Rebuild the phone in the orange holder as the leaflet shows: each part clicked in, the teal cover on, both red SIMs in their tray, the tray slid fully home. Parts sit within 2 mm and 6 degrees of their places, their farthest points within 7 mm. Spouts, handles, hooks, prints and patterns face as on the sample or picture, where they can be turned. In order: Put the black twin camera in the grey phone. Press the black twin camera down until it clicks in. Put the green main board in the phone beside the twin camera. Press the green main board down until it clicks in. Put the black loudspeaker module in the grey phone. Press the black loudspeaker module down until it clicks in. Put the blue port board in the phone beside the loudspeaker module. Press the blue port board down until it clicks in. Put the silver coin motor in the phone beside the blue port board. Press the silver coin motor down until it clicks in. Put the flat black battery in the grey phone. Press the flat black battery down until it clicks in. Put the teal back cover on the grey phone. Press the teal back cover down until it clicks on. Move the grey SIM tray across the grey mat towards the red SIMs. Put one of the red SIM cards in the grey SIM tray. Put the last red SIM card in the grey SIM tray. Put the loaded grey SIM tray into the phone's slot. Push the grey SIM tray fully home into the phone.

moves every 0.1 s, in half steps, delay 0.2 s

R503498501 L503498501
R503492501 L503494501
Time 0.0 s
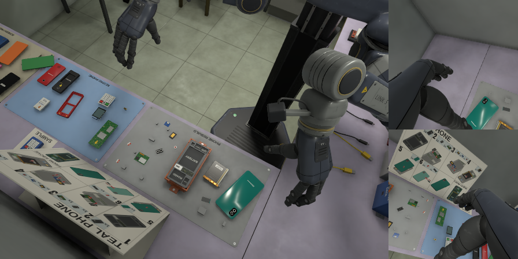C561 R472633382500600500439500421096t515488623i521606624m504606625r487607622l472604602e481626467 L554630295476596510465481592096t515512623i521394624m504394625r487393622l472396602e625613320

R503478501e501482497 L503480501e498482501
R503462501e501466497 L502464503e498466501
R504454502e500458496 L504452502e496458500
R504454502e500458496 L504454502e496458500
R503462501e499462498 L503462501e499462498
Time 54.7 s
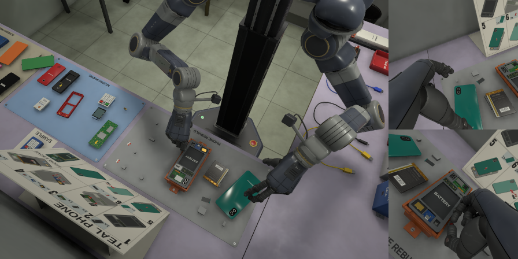C561 R505706350509600498475500403000t518534607i519554609m506544568r490541561l478540555e461682437 L556676309465591520550500587096t515512623i523394624m506394625r490460566l478461560e644669359

R508508502
hold
hold
hold
R499502503
R499506503
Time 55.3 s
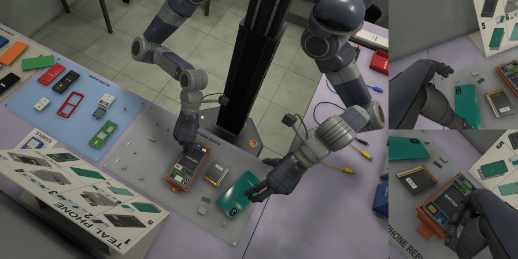C561 R509708350508600498476500403000t518534607i519554609m506544569r490541562l478540556e464683435 L556676309465591520550500587096t515512623i523394624m506394625r490460566l478461560e644669359

R499508503
R499506503i500498499
R499504503t500501500i500499500
Rt500499500i500501500
Rt500497500i500502500
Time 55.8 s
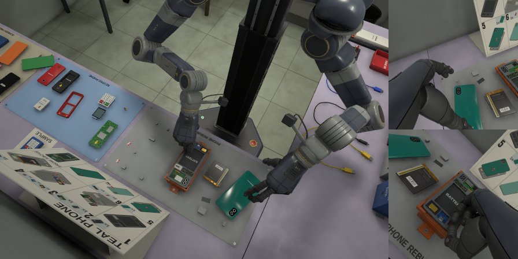C561 R509710350509600498476500403000t518534607i519554609m506544569r490541562l478540556e464683436 L556676309465591520550500587096t515512623i523394624m506394625r490460566l478461560e644669359

Rt500496501i500504500
Rt500497500
Rt500501500i500503500
Ri500502500
Rt500501500i500502500
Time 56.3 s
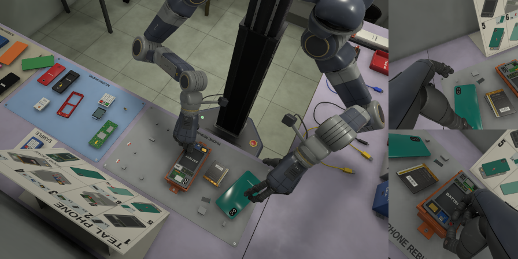C561 R509710350508600498476500403005t518531607i519557608m506544569r490541562l478540556e464683436 L556676309465591520550500587096t515512623i523394624m506394625r490460566l478461560e644669359

Ri500501500
hold
Ri499502500m500500501r500500501l500500501
Rt500501500m500500502r500500502
R501498502m500500503l500500502
R501492502m500500503r500500502
R499488503501500497500r500500502
R499492498496500486500m500500502l501500501
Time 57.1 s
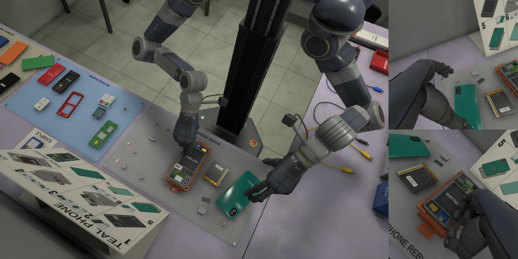C561 R509710350508600498476500403004t518533607i518561608m506544571r490541563l478540557e464683436 L556676309465591520550500587096t515512623i523394624m506394625r490460566l478461560e644669359

R498498492494502473500r500500502
R498504489491500468500
R498506489491500468500l500499501e505504541
R500508496493500481500e502502527
R500508500496500493500
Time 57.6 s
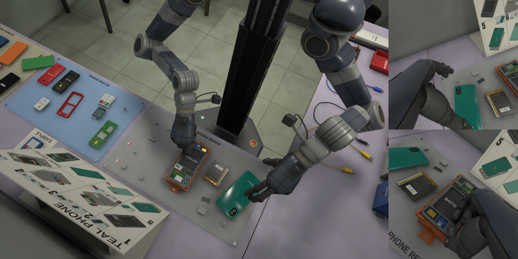C561 R510709348524597494476500403004t518533607i518561608m506543574r490541566l479540559e465685441 L556676309465591520550500587096t515512623i523394624m506394625r490460566l478461560e644669359

R501514502499500498500
R499516503l501500500
R499520503i500499499
R500520500
hold
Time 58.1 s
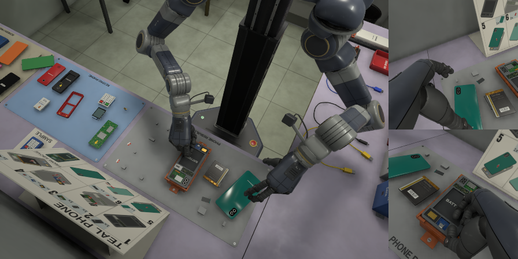C561 R510711347534594491476499403003t518534605i518561608m506543574r490541566l478539559e466685446 L556676309465591520550500587096t515512623i523394624m506394625r490460566l478461560e644669359

R499518498t498498503
hold
Rt497498504
R499514498 L498500501
R499502498t497498505 L491508505498500497500
R497488499t496497505 L481520511495502491500
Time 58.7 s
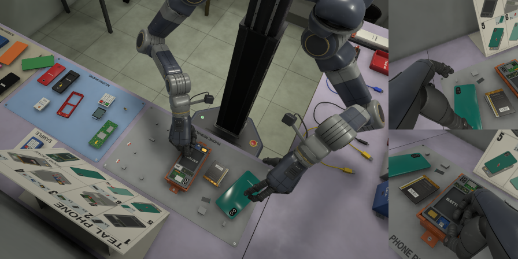C561 R510711347534594491476499403002t519535603i518561608m506543574r490541566l479539559e466685446 L556676310465591520550500587096t515512623i523394624m506394625r490460566l478461560e644669359

R494484501t497497505 L463536524491504484500
R485482506500496500500 L447552536488506479500t500496501i501507501m500504500
R465478516499490498500t501501499 L435564547483508475500t500495501i501508501m500505500
R445472520499484498500t502502497 L428572551481508472500t500496501m500505500e446510459
R422466525499478498500 L431570549482508473500t500495500m500505500e438508457
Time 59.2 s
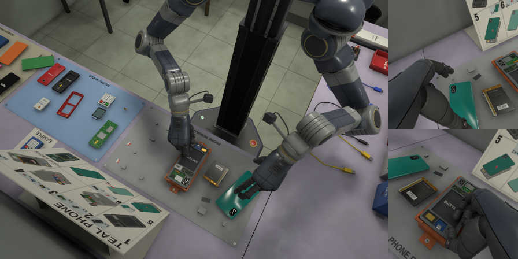C561 R508708347533594492477500403006t515531609i518561608m506543574r490541566l479539559e465684445 L549685313475596515552500585096t515511623i523396625m506395625r490460566l478461560e640671356

R406464529500474496500 L441560539484506477500t500491502i499503501e439510466
R398464531500472496500 L460544528488504484500t500497500i499500500e450508478
R398462531500472496500 L476526519491502489500i500499500
R399460533500472496500 L492512509
R402460531500470496500
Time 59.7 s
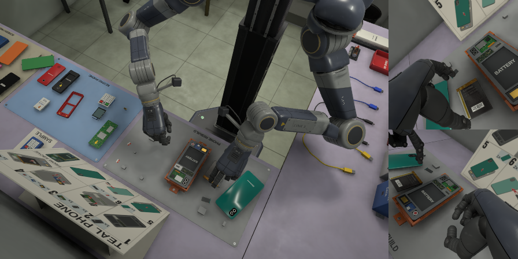C561 R487700354537593499497500400004t517533607i518561608m506543574r490541566l479539559e451671455 L533702324498600502557500582084t515502625i523404626m506402625r490460566l478461560e625673347

R412464528501472497500
R425470523501476497500
R447478517501484497500
R469486511501490497500e487482494
R488494507 L501498502
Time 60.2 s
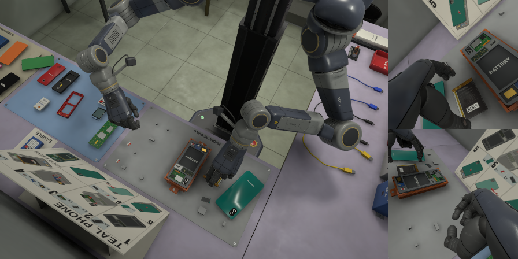C561 R461690362539592509522500402004t517533606i518561608m506543574r490541566l479539559e443661457 L532703325500600500557500582087t515504624i524402626m506402625r490460566l478461560e623674347

hold
hold
hold
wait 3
R503498501
hold
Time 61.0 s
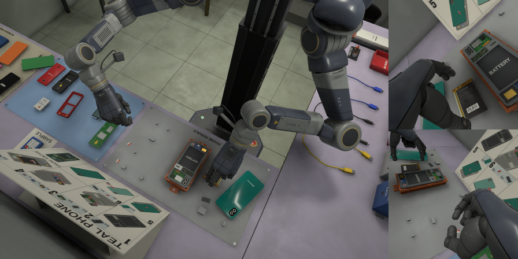C561 R457688363540591511526500404004t517533606i518561608m506543574r490541566l479539559e442659457 L532703325500600500557500582087t515504624i524402626m506402625r490460566l478461560e623674347

hold
R503500501
L503502501
L503508501
L501514502
L502526499
L502536499
L501534502
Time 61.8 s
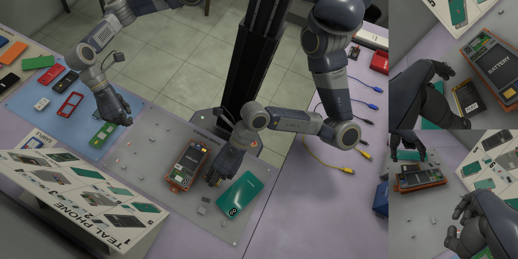C561 R457688363540591511526500404004t517533606i518561608m506543574r490541566l479539559e442659457 L532705325500600500557500582087t515504624i524402626m506402625r490460566l478461560e624675347

L503528501
L503518501
L501508502
L501502502
hold
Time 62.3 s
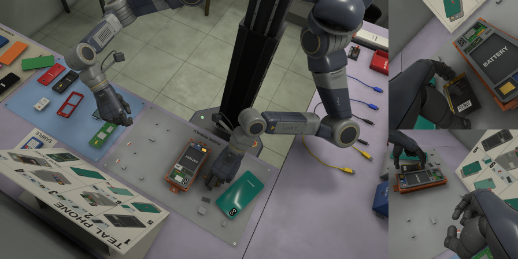C561 R457688363540591511526500404004t517533606i518561608m506543574r490541566l479539559e442659457 L532713325500600500557500582087t515504624i524402626m506402625r490460566l478461560e625677351

Lt500495500i500504500m500504500
Lt500494500m500505500
Li500504500m500505500
Lt500495500i500504500m500505500
Lt500495500i500504500m500505500
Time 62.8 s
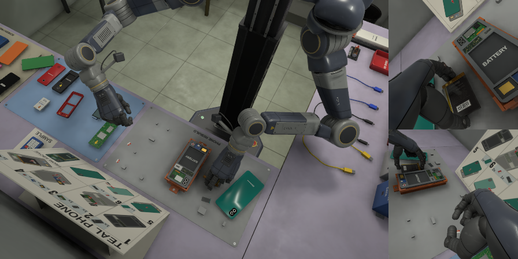C561 R457688363540591511526500404004t517533606i518561608m506543574r490541566l479539559e442659457 L532713325500600500557500582078t515499624i524406626m506406625r490460566l478461560e625677351

Lt500494500i500504500m500505500
Lt500497500i499500500m500501500
Lt500494500i500501500m500502500r500499498l501499498
Lr500500497
Lt499493500i500503500m500503500r500500497l501500497
Lm500504500r500500497l500500498
